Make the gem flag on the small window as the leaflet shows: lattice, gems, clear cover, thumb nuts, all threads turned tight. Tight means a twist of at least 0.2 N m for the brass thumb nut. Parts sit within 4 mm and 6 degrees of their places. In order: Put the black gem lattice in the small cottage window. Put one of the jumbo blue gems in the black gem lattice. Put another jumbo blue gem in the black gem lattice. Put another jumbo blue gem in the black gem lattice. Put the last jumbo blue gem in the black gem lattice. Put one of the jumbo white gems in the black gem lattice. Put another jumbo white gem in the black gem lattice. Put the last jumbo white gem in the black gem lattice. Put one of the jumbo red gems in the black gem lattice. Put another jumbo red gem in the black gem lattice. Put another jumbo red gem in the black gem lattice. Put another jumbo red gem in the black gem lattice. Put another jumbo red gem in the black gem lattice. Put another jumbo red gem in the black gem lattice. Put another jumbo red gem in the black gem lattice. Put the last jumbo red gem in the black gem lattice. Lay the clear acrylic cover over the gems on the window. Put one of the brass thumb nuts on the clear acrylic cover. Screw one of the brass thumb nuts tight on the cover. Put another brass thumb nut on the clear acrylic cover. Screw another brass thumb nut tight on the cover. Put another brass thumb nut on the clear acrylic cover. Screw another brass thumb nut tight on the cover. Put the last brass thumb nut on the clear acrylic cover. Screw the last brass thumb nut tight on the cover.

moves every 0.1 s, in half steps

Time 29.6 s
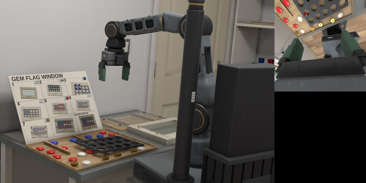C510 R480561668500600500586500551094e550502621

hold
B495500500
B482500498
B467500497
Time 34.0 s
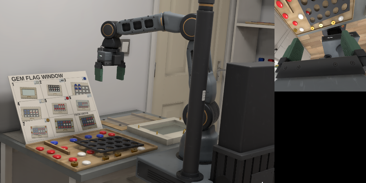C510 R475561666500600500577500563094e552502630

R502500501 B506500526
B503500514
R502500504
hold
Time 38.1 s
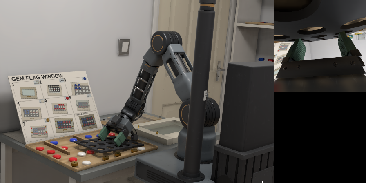C510 R478626673448565445573501432082e530521666

R500498500500500500478
hold
R500500500
hold
hold
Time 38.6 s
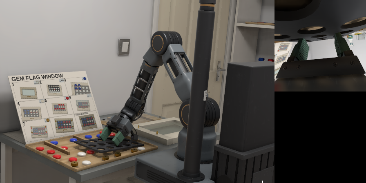C510 R478626673448565445573501432065e530521666

hold
R500498500
R500484500
R500468500
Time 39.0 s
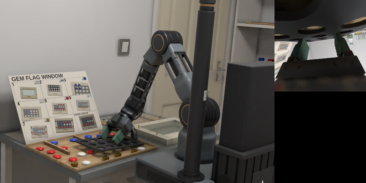C510 R478624673448565445573501432065e530520665

R500452500
R502444501
R508442510
R518448519
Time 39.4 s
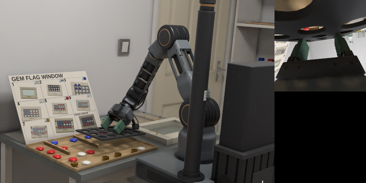C510 R479613674448565445573501432065e535514660

R537466542500502500500
R554484560501504498500
R565496572
R568502574501502498500
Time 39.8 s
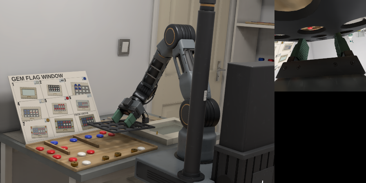C510 R491609687447566446572501430065e542513662

R570504575502502497500
R572504576502504497500
R572502576
R570502575502502497500
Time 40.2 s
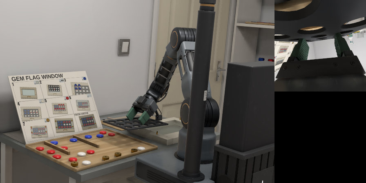C510 R507610703447567448570500429065e548516669

R570504575504502498500
R570504575504504498500
R572504576
R570504575501502498500
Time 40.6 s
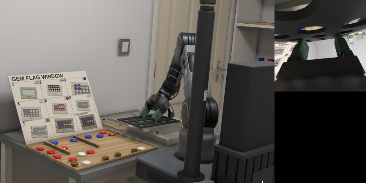C510 R522610719447569451569501427065e554521677

R567504573501502498500
R561504567502504497500
R546504550
R528502533
